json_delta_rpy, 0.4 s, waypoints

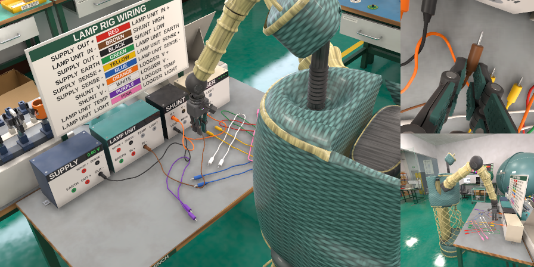R 688 -327 833, 5 -2 -100, -19 -98 1, 13. Base. Camera -321 911 2064, 50 -61 -62, -81 -58 -8

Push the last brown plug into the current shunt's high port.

{"arm": {"position": {"x": 29.3, "y": -5.1, "z": -1.3}, "rotation": {"roll": 0.0, "pitch": -0.1, "yaw": 0.0}, "grip": 0.00}}
